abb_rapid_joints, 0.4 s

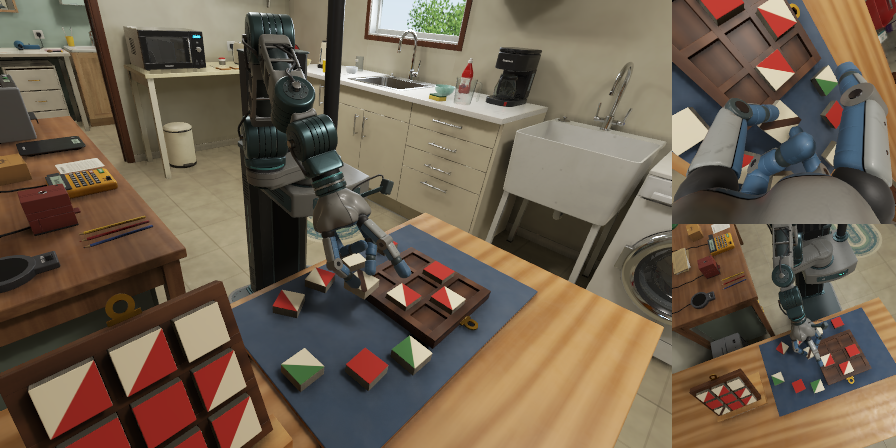R joints 78 -63 16 109 -16 24 71, 584 -205 84, 52 12 -84, 25 -97 2, 27, tips 0 -22 157, 94 0 157, 0 24 160, 23 0 99. Torso joints 528. Base. Camera 970 -569 494, -69 52 -51, 58 81 6
MoveAbsJ [78.0,-63.1,16.3,109.3,-15.8,24.1,71.0], vmax, fine, tool0;
g_MoveTo 27.2;
Set_thumb [0.0,-22.1,157.2];
Set_index [93.6,0.0,157.3];
Set_middle [0.0,24.1,159.5];
Set_ring [23.4,0.0,98.7];
Set_torso [528.0];
Set_base [0.0,0.0,0.0];

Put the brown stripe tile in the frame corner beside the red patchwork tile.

MoveAbsJ [69.8,-73.3,7.0,118.5,-1.6,23.4,83.6], vmax, fine, tool0;
g_MoveTo 12.1;
Set_thumb [0.0,-13.2,153.2];
Set_index [93.1,0.0,156.9];
Set_middle [0.0,10.6,153.8];
Set_ring [23.3,0.0,98.7];
Set_base [-0.1,0.0,0.0];
